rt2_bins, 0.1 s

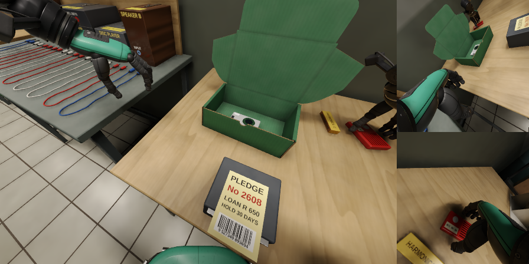R 510 -533 27, -1 1 -100, -7 -100 -1, 78, tips 15 1 124, 21 93 125, 4 93 125, -13 94 122, -27 92 108. L 550 174 141, 6 -7 -100, -37 93 -9, 62, tips 15 -8 125, 21 -85 125, 4 -85 125, -12 -86 121, -27 -88 110. Base. Head 0 30. Camera 236 0 334, 65 0 -76, 0 -100 0

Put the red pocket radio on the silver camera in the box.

0 128 128 126 128 128 128 48 128 128 128 128 128 128 128 128 128 128 128 128 128 128 128 128 128 128 128 128 128 90 128 128 128 128 128 128 128 128 128 128 128 128 128 128 128 128 128 128 128 128
